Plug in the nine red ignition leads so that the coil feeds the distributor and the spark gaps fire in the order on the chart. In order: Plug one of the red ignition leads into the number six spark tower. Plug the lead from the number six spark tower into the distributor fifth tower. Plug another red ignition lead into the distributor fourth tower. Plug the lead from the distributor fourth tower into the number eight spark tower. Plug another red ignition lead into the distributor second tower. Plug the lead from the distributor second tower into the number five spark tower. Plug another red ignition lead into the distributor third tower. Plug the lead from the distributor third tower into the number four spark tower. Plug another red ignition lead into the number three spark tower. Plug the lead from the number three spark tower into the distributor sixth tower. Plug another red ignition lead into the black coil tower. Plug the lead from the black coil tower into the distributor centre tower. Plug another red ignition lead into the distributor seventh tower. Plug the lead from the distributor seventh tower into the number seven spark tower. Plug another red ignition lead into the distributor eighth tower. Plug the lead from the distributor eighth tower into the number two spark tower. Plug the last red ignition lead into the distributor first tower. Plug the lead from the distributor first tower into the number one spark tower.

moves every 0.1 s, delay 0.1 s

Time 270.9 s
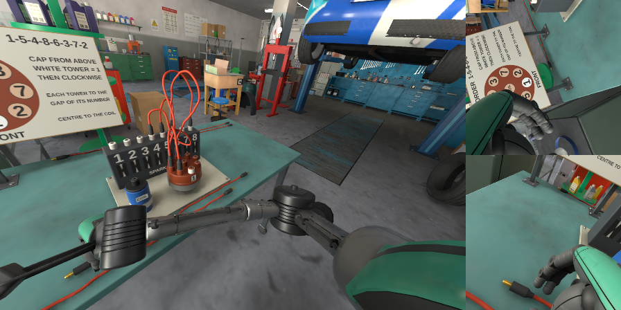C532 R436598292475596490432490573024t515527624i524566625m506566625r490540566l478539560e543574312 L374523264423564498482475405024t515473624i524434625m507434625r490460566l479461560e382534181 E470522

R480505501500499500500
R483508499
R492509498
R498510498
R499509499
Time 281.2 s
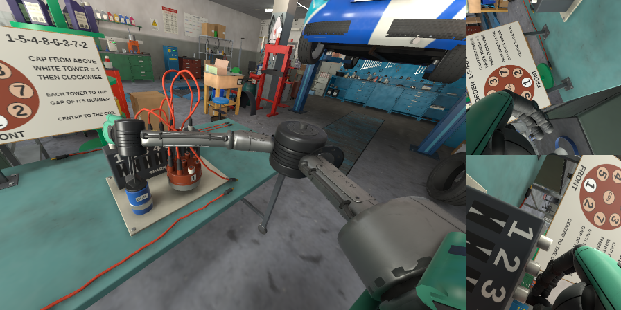C532 R429561365503535594400504501008t511534623i523555624m509560626r490543556l478542551e536538320 L374523264423564498482475405024t515473624i524434625m507434625r490460566l479461560e382534181 E470522

Rt501496500i500506501m500505500
Rt503494501i501509501m499505500r500498503l500499501
Rt503496501i501509501m498503500r500498506l501498505
Ri501504501m498501500r500499505l500498504
R501499499r500500503l501498504
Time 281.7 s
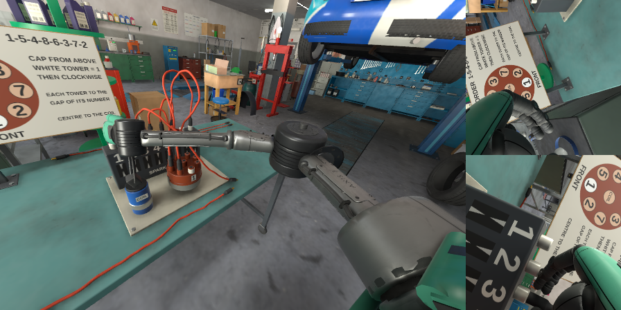C532 R429561365503535594400504501021t514529624i523565625m508565625r490541560l479540554e536538320 L374523264423564498482475405024t515473624i524434625m507434625r490460566l479461560e382534181 E470522

R501495491501500500500m499500500r500500502l501498503
R501489480501501499500r500500502l501499503
R506480466499502498500r500500502
R514472455497503497500t501498501i500501500m500501500r500500502
R526468456494505495500r500500502l500501501e508477500
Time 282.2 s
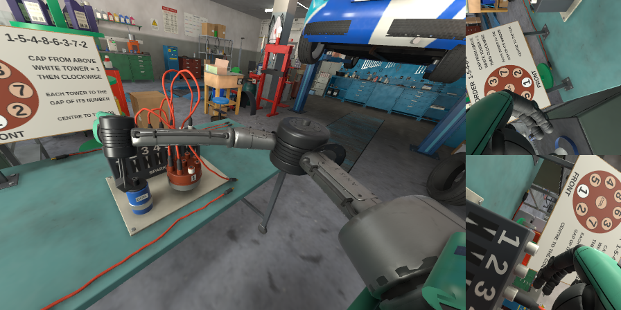C532 R431556355505535594400506503021t514529624i524565625m507565625r490541564l479538558e536536320 L374523264424564498482475405024t515473624i524434625m507434625r490460566l479461560e382534181 E470522

R538466465492507494500r500500502
R548467477491509493500i500501500l500501501
R553469486490509493500
R556472495489509493500
R559474502488509493500e535487498
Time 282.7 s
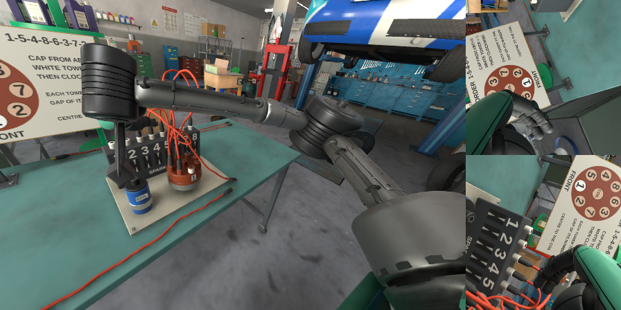C532 R454540340520547586402517513025t515527625i524566625m507566625r490541566l479539559e545526320 L374523264424564498482475405024t515473624i524434625m507434625r490460566l479461560e382534181 E470522

R560476506488509494500e538488496
R560477509488508495500
R561480511488508496500
R561482513489507497500
R562484513489507499500
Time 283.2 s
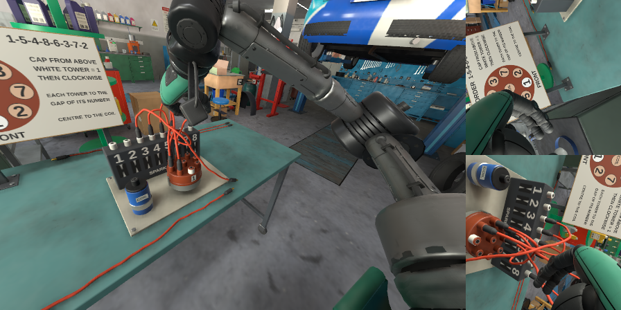C532 R486529344535561571407529521025t515527625i524566625m507566625r490541566l479539559e565522318 L374523264424564498482475405024t515473624i524434625m507434625r490460566l479461560e382534181 E470522

R563485514489507500500
R563487513489506501500e542505484
R563489513490505502500e541506479
R564490512491505503500e539507478
R563492510491505504500e536510477
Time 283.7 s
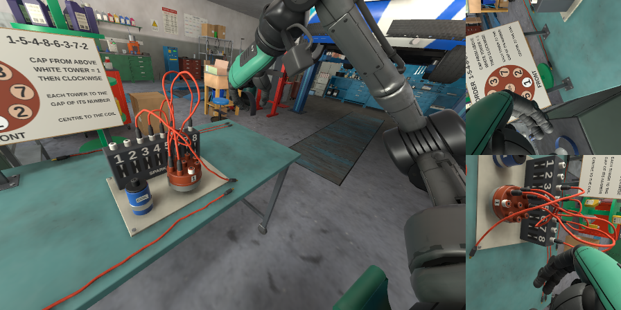C532 R515524349539572557408531524025t515527625i524566625m507566625r490541566l479539559e587525310 L374524264423564498482476405024t515473624i524434625m507434625r490460566l479461560e382534180 E470522

R551493507493503503500
R536497504496502502500
R519498502498502501500
hold
hold
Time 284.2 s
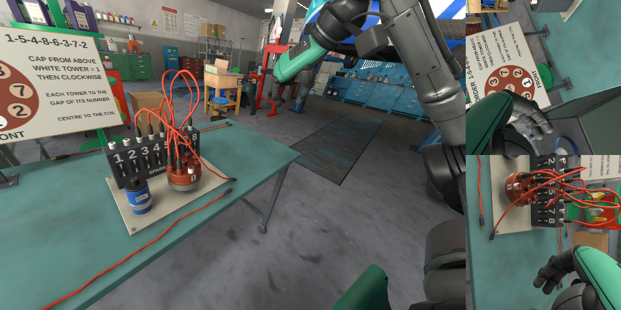C532 R538521352538580547408529526025t515527625i524566625m507566625r490541566l479539559e600528301 L374523264423564498482475405024t515473624i524434625m507434625r490460566l479461560e382534181 E470522

hold
hold
B500498501
B500492503
B501486506
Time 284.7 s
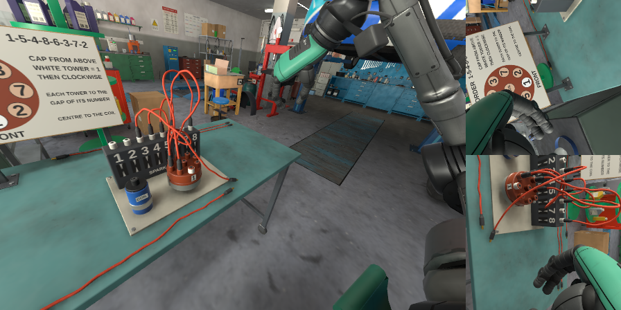C532 R539521352538579547408529526025t515527625i524566625m507566625r490541566l479539559e600528301 L374523264424564498482476405024t515473624i524434625m507434625r490460566l479461560e382534181 E470522

B501479509
B501473511
B501467514
B502462516
B502456518
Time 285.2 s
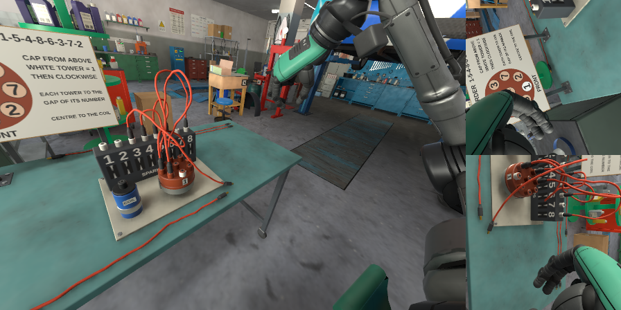C532 R539521352539579547408529526025t515527625i524566625m507566625r490541566l479539559e600528301 L374523264424564498482476405024t515473624i524434625m507434625r490460566l479461560e382534181 E470522

B502451520
R502501501 B503447523
B503443524
B503440525
B504437527
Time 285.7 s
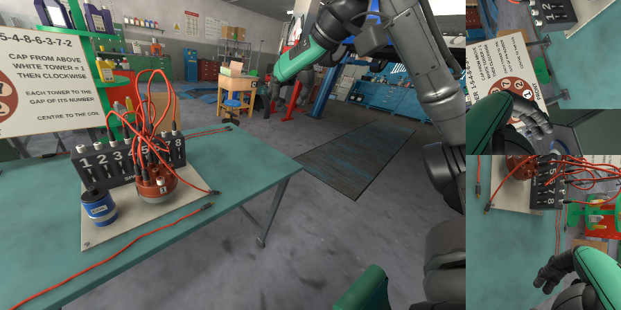C532 R539521352538579547408529526025t515527625i524566625m507566625r490541566l479539559e600528301 L374523264424564498482476405024t515473624i524434625m507434625r490460566l479461560e382534181 E470522

B504434528
B504432528
B504432528
B504431529
B504431529
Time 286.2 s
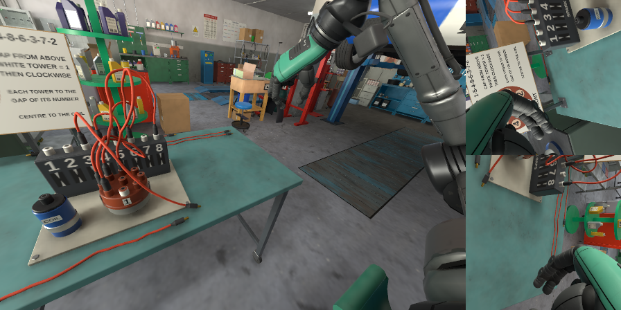C532 R539521352538580547408529526025t515527625i524566625m507566625r490541566l479539559e598528298 L374523264423564498482475405024t515473624i524434625m507434625r490460566l479461560e378534180 E470522

B504433529
B504435528
B503436527
B503439525
B503442524
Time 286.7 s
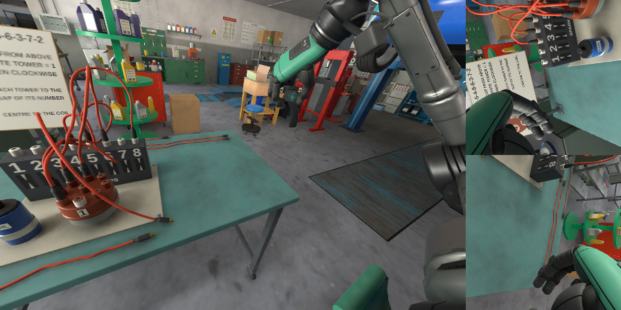C532 R539521352538580547408529526025t515527625i524566625m507566625r490541566l479539559e598528299 L374523264423564498482475405024t515473624i524434625m507434625r490460566l479461560e379534180 E470522

B503446522
B503451521
B502456519
B502461516
B501466514
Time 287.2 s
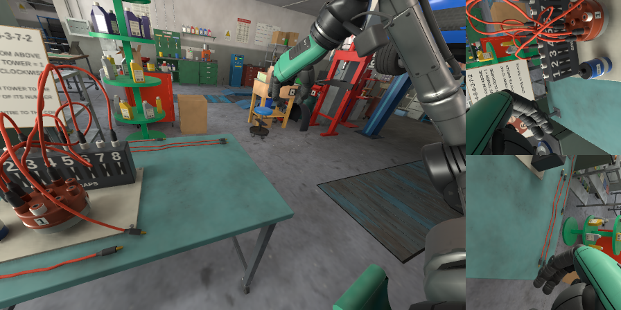C533 R539521352538580547408529526025t515527625i524566625m507566625r490541566l479539559e599528299 L374523264423564498482475405024t515473624i524434625m507434625r490460566l479461560e380534180 E470522

B501472512
B501479509
B501486506
B500492503
hold
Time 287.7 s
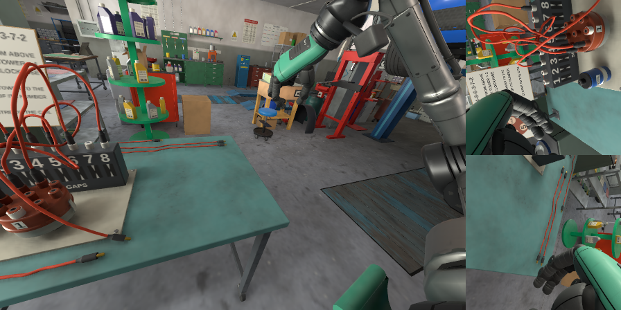C533 R539521352538580547408529526025t515527625i524566625m507566625r490541566l479539559e600528300 L374523264423564498482475405024t515473624i524434625m507434625r490460566l479461560e381534180 E470522

hold
hold
hold
hold
hold
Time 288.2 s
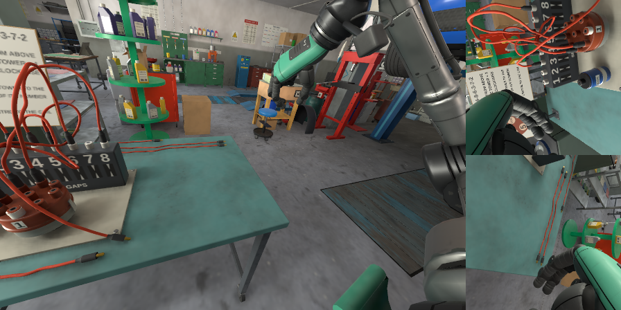C532 R539521352538580547408529526025t515527625i524566625m507566625r490541566l479539559e600528301 L374523264424564498482475405024t515473624i524434625m507434625r490460566l479461560e382534181 E470522

hold
L500485500503500499500
L503475503505500497500
L517487516508499489500
L531510529509498481500
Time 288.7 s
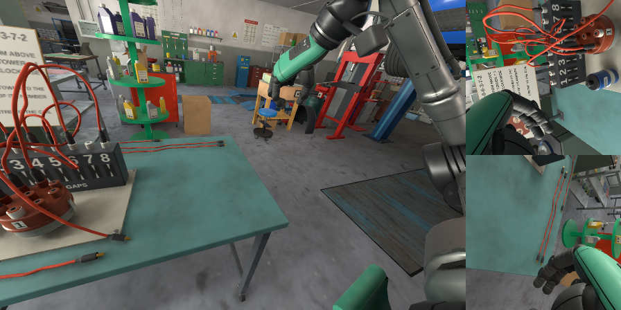C532 R539521352538580547408529526025t515527625i524566625m507566625r490541566l479539559e600528301 L374518265425566500482479404024t515473624i524434625m507434625r490460566l479461560e382533183 E470522

L536530535507497478500
L536541534505497478500
L536547531504497479500
L536550528503496480500e499514505
L535551526503496480500
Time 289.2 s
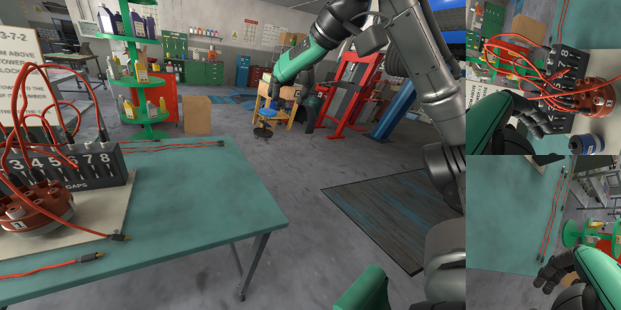C532 R539521352538580547408529526025t515527625i524566625m507566625r490541566l479539559e600528301 L395537283457590505483498401024t515473624i524434625m507434625r490460566l479461560e380537193 E470522

L535552524503495480500
L535554522502495480500
L534555521502495480500
L533556519502495480500
L532558516503494480500
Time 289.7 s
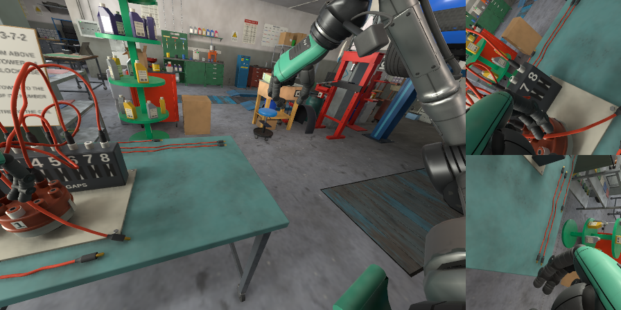C532 R539521352538580547408529526025t515527625i524566625m507566625r490541566l479539559e600528301 L415565295492599506494505400024t515473624i524434625m507434625r490460566l479461560e381547197 E470522

L530560513503493480500
L527559509503492481500
L519548505503493485500e504517490
L511533502503495491500
L504517500502498496500
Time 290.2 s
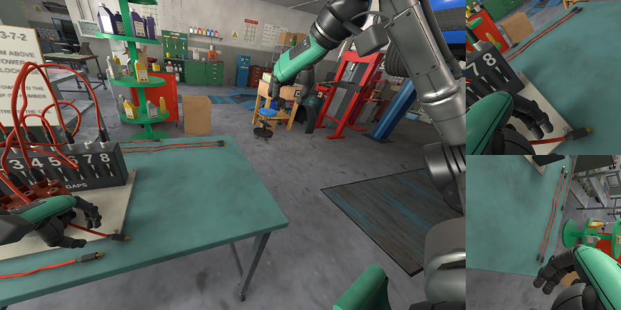C533 R539521352538580547408529526025t515527625i524566625m507566625r490541566l479539559e600528301 L430593300523597510508509401024t515473624i524434625m507434625r490460566l479461560e383559195 E470522

hold
L500501499501500500500
L500500500
hold
hold
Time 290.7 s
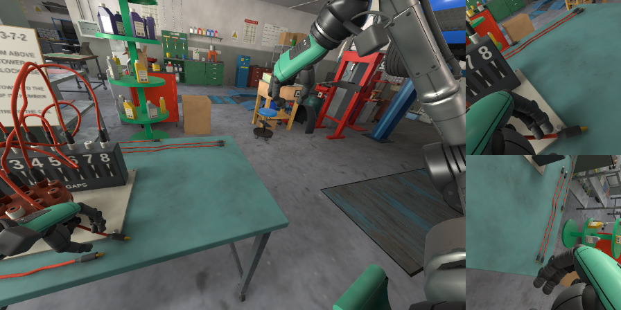C532 R539521352538580547408529526025t515527625i524566625m507566625r490541566l479539559e600528301 L431596300525596512510510401024t515473624i524434625m507434625r490460566l479461560e384561193 E470522

hold
L505501503499500507500
L510503507498501514500
L513503510498501518500
L512503510499501518500
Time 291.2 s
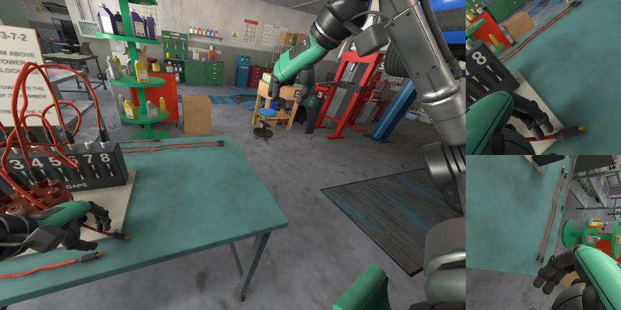C532 R539521352538580547408529526025t515527625i524566625m507566625r490541566l479539559e600528301 L433597302516598511508510401024t515473624i524434625m507434625r490460566l479461560e384562198 E470522

L512503510499501518500
L512504509499501517500
L509506505499501511500
L506508501
L503509500
